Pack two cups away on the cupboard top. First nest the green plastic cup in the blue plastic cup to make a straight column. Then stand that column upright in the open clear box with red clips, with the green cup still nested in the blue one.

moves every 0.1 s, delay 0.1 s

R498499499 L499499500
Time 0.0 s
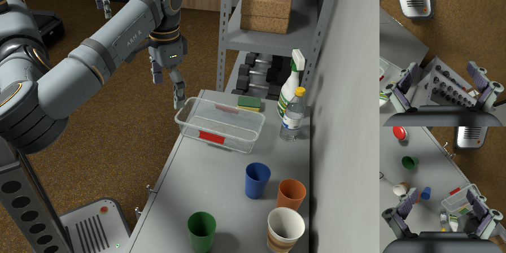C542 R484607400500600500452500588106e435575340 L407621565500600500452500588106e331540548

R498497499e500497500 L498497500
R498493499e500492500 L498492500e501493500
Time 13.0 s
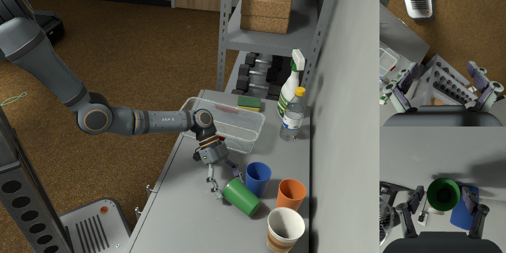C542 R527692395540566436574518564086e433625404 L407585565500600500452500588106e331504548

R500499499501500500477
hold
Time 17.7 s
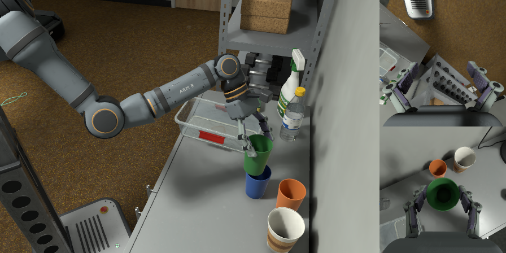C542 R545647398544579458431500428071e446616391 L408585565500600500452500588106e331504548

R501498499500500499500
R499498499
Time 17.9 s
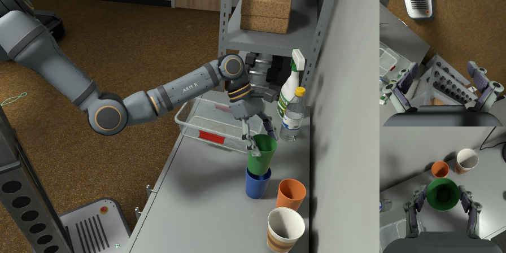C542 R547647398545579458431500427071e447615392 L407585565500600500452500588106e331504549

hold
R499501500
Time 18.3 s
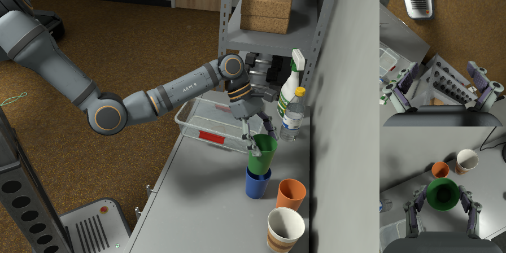C542 R547647398545579458431500427071e447615392 L407585565500600500452500588106e331504548

R499529497
R499534498
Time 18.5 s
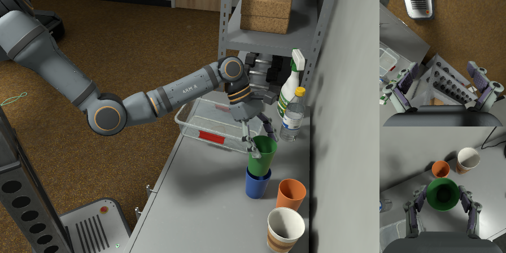C542 R547649398545579459431502428071e446615392 L407585565500600500452500588106e331504548

R499534499
R499531500
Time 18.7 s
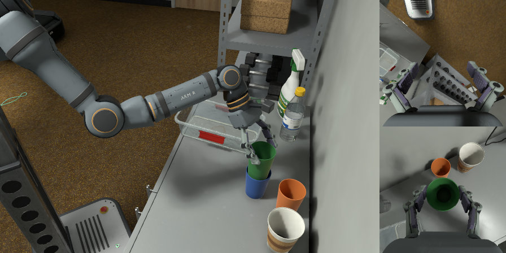C542 R547655397547579460431504428071e445616391 L407585565500600500452500588106e331504548

R498525501
R498519500500500500518
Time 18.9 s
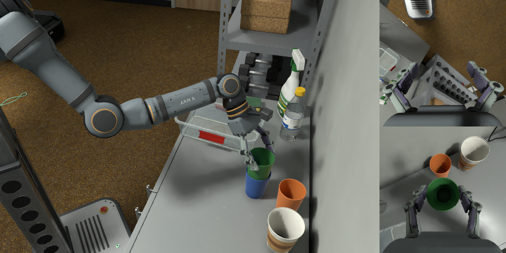C542 R548661397547579460431504428071e444617393 L407585565500600500452500588106e331504548

R498511500
hold
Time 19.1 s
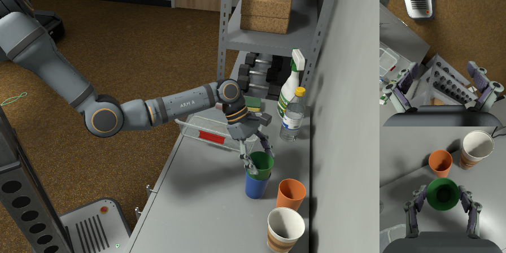C542 R548664398547579460431505428072e444618393 L407585565500600500452500588106e331504548

hold
hold
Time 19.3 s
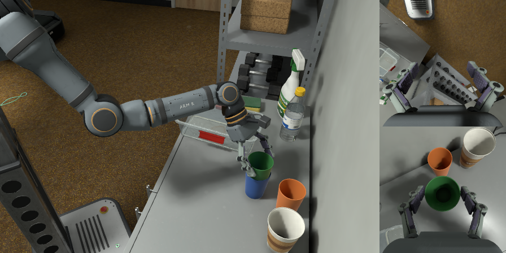C542 R547666398547579460431504428088e444618394 L407585565500600500452500588106e331504548

hold
hold
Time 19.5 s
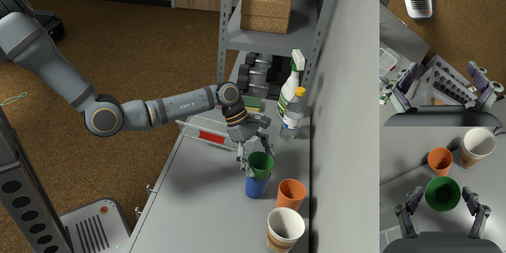C542 R547666398547579460431504428089e444618394 L407585565500600500452500588106e331504548

hold
hold
hold
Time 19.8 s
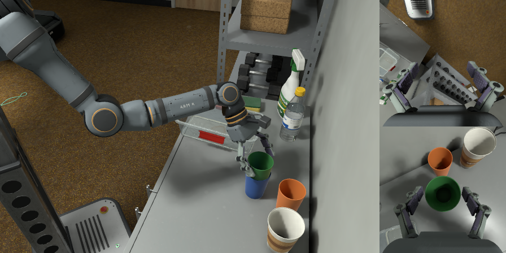C542 R547666398547579460431504428090e444618394 L407585565500600500452500588106e331504548

R498499499
hold
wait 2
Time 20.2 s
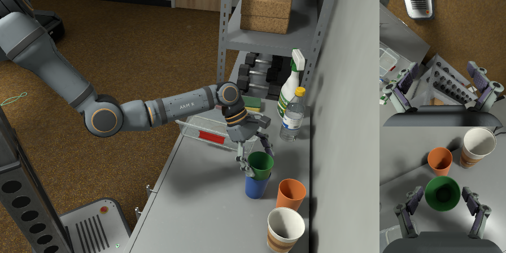C542 R547666398547579460431504428090e443618394 L407585565500600500452500588106e331504548

R498509500502498504500
R498519500503497507500
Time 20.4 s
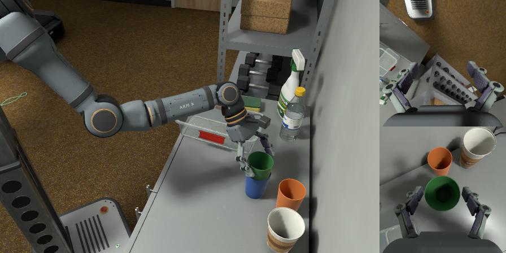C542 R547666398547579460431504428090e443618394 L407585565500600500452500588106e331504548

R497526500504497509500
R498524501504497508500
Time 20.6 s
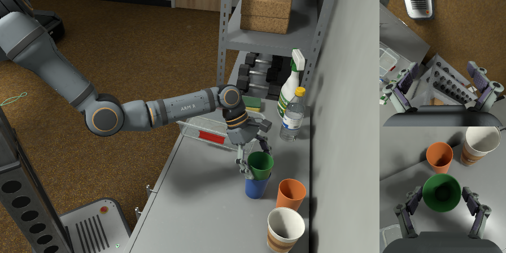C542 R547670398543582463432502426090e444617394 L407585565500600500452500588106e331504548

R497516501503498506500
hold
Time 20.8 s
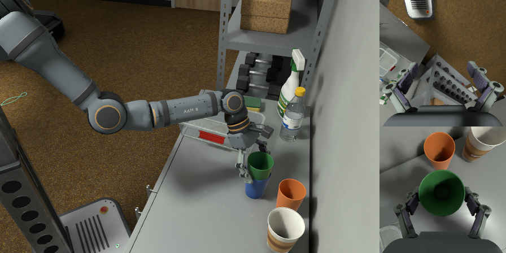C542 R547675398540585465433501425090e446616395 L407585565500600500452500588106e331504548

hold
R498498499500500500473
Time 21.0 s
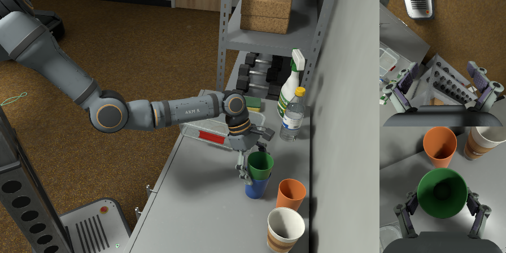C542 R546676398538586466434500425090e446616396 L408585565500600500452500588106e331504548

hold
R499499499
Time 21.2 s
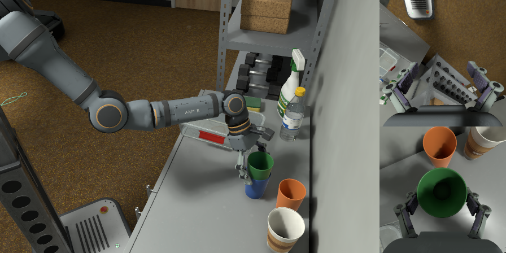C542 R546676398538586466434500425090e446616395 L407585565500600500452500588106e331504548

hold
hold
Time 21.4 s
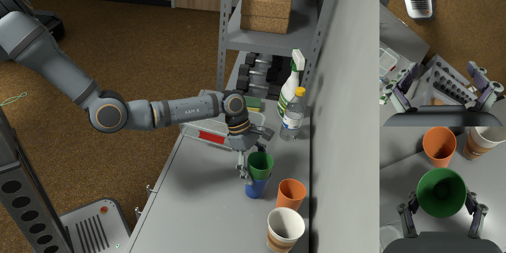C542 R546676398538586466434500425079e446616395 L407585565500600500452500588106e331504549

hold
hold
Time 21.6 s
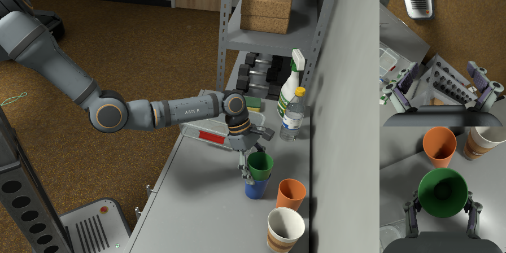C542 R546675398538586466434500425072e446616396 L407585565500600500452500588106e331504548

hold
R499491500
R499481503
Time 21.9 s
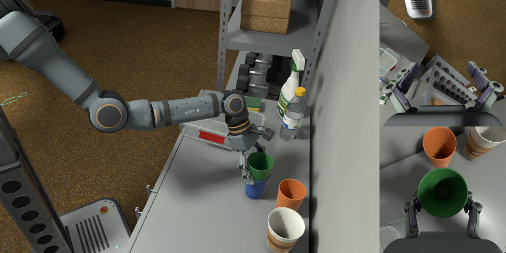C542 R546675398539586466434500425072e446616396 L407585565500600500452500588106e331504548

R498467512500498500500
R495457523500495500500
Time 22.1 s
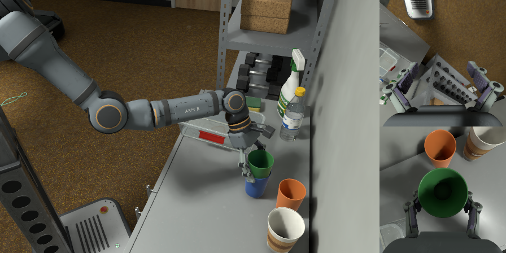C542 R546672399539586466434500425072e446616395 L408585565500600500452500588106e331504548

R492452535500491500500
R491452544500488500500
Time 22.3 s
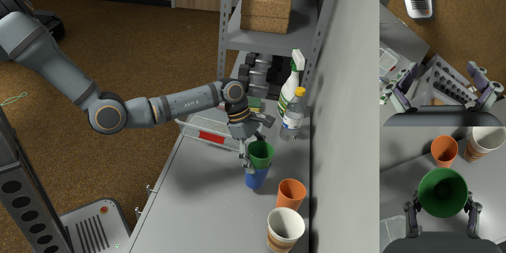C542 R546665403540586468437500423072e446616395 L408585565500600500452500588106e331504548

R490457552500486500500
R490464558500484500500
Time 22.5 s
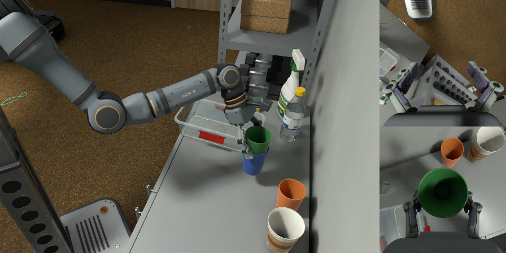C542 R544657410542586471442500418072e445617396 L407585565500600500452500588106e331504548

R489475563500483500500
R488485566500483500500
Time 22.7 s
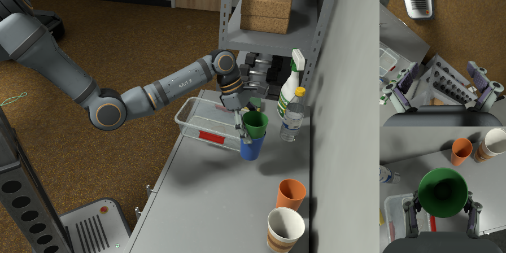C542 R542651420545586475450500413072e444618400 L407585565500600500452500588106e331504548

R487494567500483500500
R487498568500483500500
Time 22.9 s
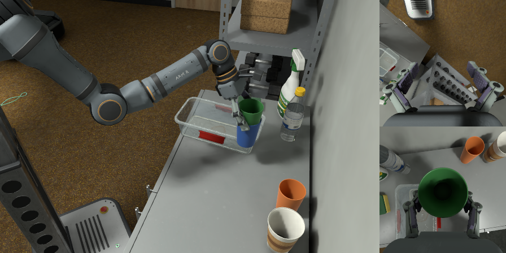C542 R540649432547586479459500409072e443619407 L407585565500600500452500588106e331504548

R487500566500485500500
R488501562501487500500
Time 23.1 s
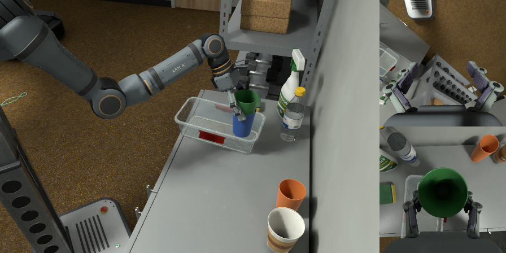C542 R538649443549586483469499405072e441620414 L407585565500600500452500588106e331504548

R490501551501490500500
R492500537501493500500
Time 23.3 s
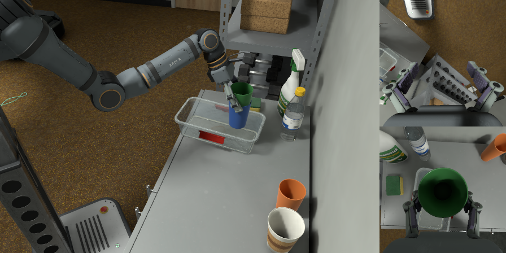C542 R536650454550586487476499403072e439619422 L407585566500600500452500588106e331504548

R495500521
hold
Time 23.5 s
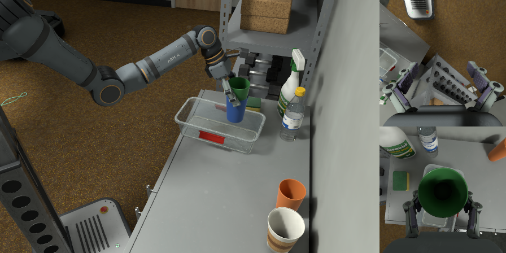C542 R535650460550586489479499402072e437618426 L407585566500600500452500588106e331504548

hold
hold
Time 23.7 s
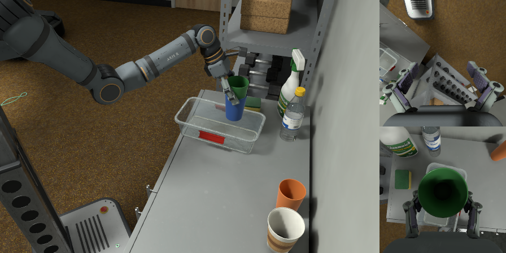C542 R535650462550586490480500402072e437618428 L407585566500600500452500588106e331504548

hold
hold
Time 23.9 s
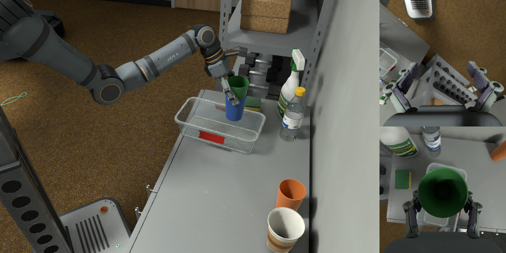C542 R535650462550586490480500402072e437618428 L407585565500600500452500588106e331504549

hold
R499507500502500498500
R498517500504500497500
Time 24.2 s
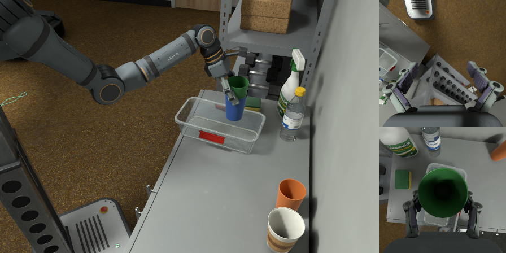C542 R535650462550586490480500402072e437618428 L407585566500600500452500588106e331504549

R498530500504500496500
R498538499504500497500
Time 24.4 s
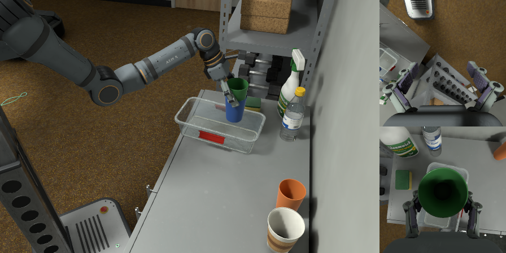C542 R535654462552585492480503402072e436619427 L407585566500600500452500588106e331504549

R499541499
R499542499
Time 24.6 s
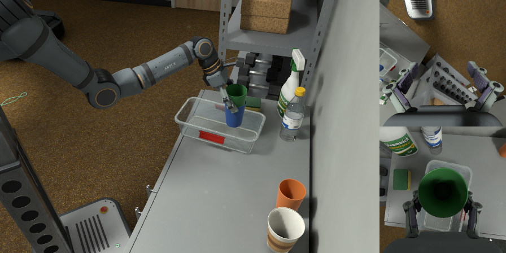C542 R535660462553584493480505402072e434620426 L407585565500600500452500588106e331504548

R499535499
R499528499
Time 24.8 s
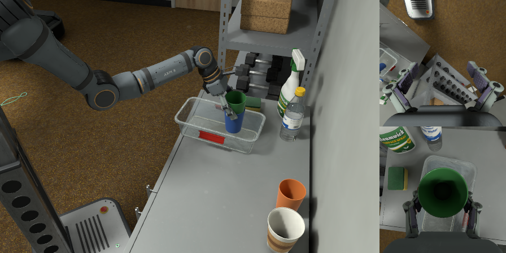C542 R535668462553584494480505402072e433621425 L407585565500600500452500588106e331504548

R499520499
R499515499500499500518
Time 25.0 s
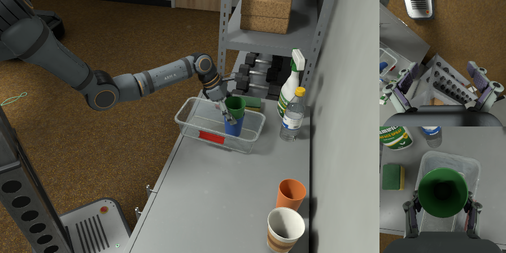C542 R535672462553584494480506402072e433621425 L407585566500600500452500588106e331504548

R498509499
hold
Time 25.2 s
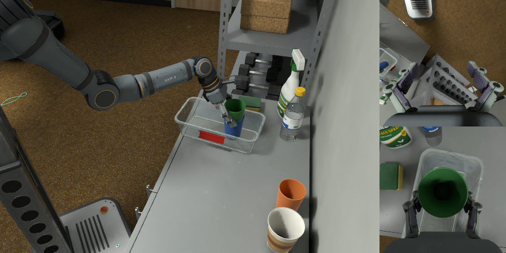C542 R535674462554584494480505402072e434621425 L407585566500600500452500588106e331504549

hold
hold
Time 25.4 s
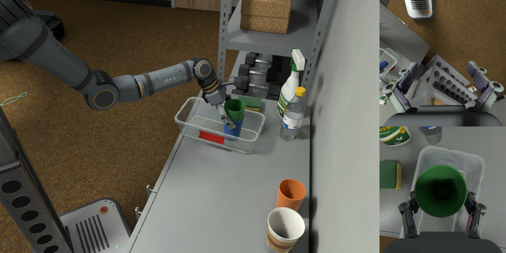C542 R534676462553584494481505402086e434621425 L407585565500600500452500588106e331504549

hold
hold
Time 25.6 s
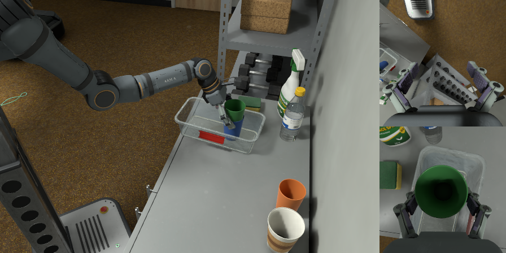C542 R535676462553584494481505402090e434621425 L407585566500600500452500588106e331504548

hold
R499491498
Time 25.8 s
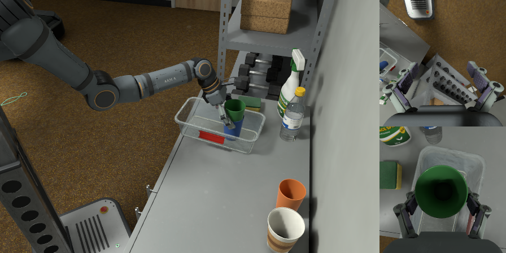C542 R535676462553584494481505402090e433621425 L407585566500600500452500588106e331504548

R500482499500500500516
R500467499
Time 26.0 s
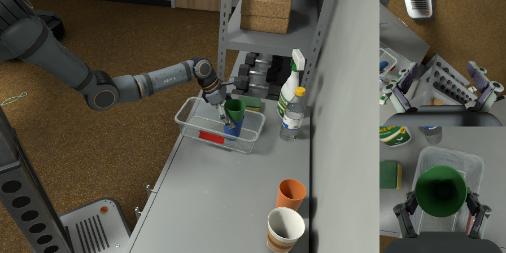C542 R534675462553584494481505402090e433621425 L407585566500600500452500588106e331504548

R500456499
R499445499
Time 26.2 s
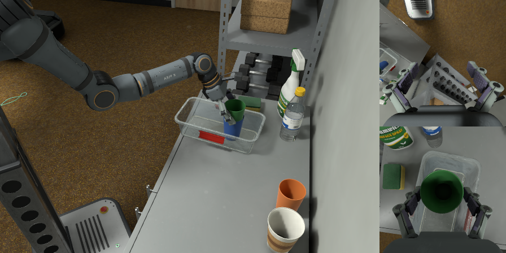C542 R535669462553584494481505402094e433621425 L407585566500600500452500588106e331504549

R499440499
R499439499
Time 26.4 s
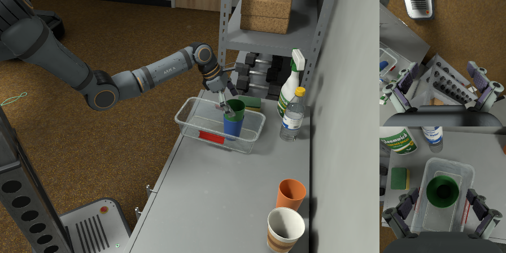C542 R535660462554584494481506402106e433621425 L407585566500600500452500588106e331504548

R500442499
R500452499
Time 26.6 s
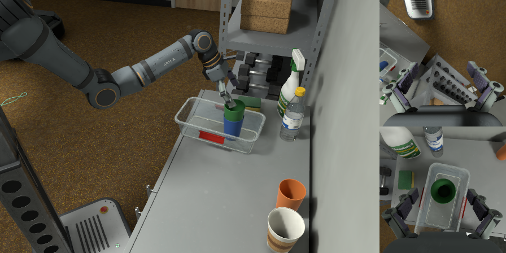C542 R534650462554584495481506402106e434620426 L407585566500600500452500588106e331504548

R500465498
R500479498
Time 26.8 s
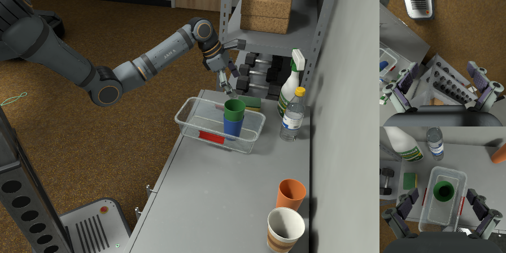C542 R534642462554584495481506402106e436619427 L407585566500600500452500588106e331504548

hold
hold
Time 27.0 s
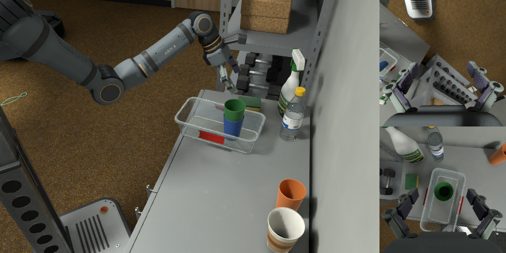C542 R535638462553584494481505402106e437618428 L407585566500600500452500588106e331504548

hold
hold
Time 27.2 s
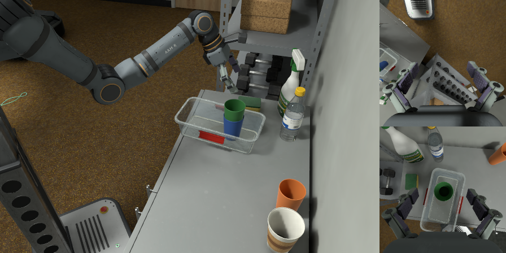C542 R535638462553584494481505402106e437618428 L407585566500600500452500588106e331504548

hold
hold
